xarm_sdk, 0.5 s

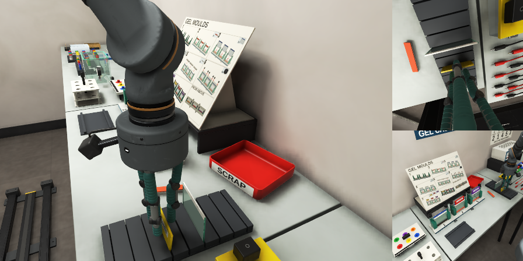R 499 -353 55, 1 -1 -100, 47 -88 1, 25. Base. Camera 410 -656 399, 40 79 -47, 90 -44 2
arm.set_servo_cartesian([498.6, -352.8, 55.4, 179.4, -0.1, 27.9])
arm.set_gripper_position(169)
base.move(0.0, 0.0, 0.0)

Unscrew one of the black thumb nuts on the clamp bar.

arm.set_servo_cartesian([498.7, -352.7, 62.5, 179.4, -0.1, 27.9])
arm.set_gripper_position(187)
